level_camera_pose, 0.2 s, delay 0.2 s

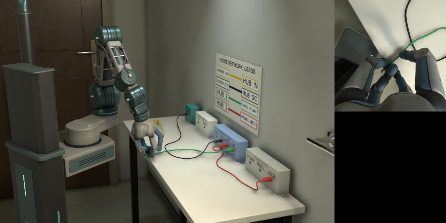R -75 646 1626, 20 97 14, 59 0 -81, 9, tips 0 -15 159, 45 0 157, 0 13 158, 12 0 137. Base. Camera 666, 0 28 96, 100 0 0
R481662656520597514559500419009t500500500i500500500m500500500r500500500 B500500500

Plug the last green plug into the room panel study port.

R484661654513598518580500439000t500513495m500492495
